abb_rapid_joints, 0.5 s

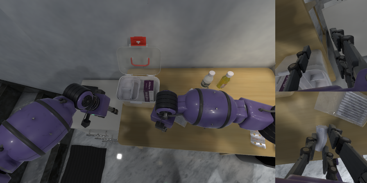R joints 103 25 -68 91 -107 95 107, 511 152 65, -1 0 -100, -35 -94 1, 19. L joints 83 106 -65 108 99 -61 17, 541 411 126, 16 -8 -98, 14 99 -6, 52. Torso joints 361. Camera 337 186 723, 46 14 -88, 8 -99 -11
T_ROB_R: MoveAbsJ [102.8,24.5,-67.6,91.2,-106.9,94.9,107.1], vmax, fine, tool0;
T_ROB_R: g_MoveTo 19.5;
T_ROB_L: MoveAbsJ [82.7,106.2,-65.1,108.4,99.3,-61.2,17.4], vmax, fine, tool0;
T_ROB_L: g_MoveTo 52.0;
Set_torso [361.1];

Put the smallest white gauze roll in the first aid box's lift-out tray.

T_ROB_R: MoveAbsJ [100.8,22.4,-70.2,88.5,-109.4,91.4,101.8], vmax, fine, tool0;
T_ROB_R: g_MoveTo 15.2;
T_ROB_L: MoveAbsJ [89.0,104.0,-70.3,110.0,97.8,-65.8,18.0], vmax, fine, tool0;
T_ROB_L: g_MoveTo 49.0;
